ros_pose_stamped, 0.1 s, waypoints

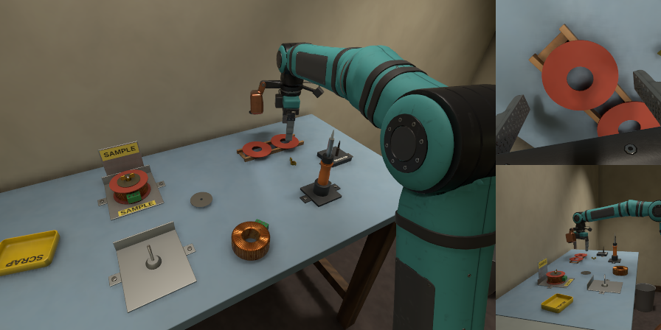R 800 -241 65, 0 0 -100, -86 50 0, 110. Camera 146 277 506, 71 -40 -58, -49 -87 0
pose: {position: {x: 0.7999, y: -0.2408, z: 0.0650}, orientation: {x: 0.499, y: -0.867, z: 0.000, w: 0.001}}
gripper: {position: 0.1100}

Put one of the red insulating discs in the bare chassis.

pose: {position: {x: 0.8003, y: -0.2366, z: 0.0366}, orientation: {x: 0.497, y: -0.868, z: 0.000, w: 0.001}}
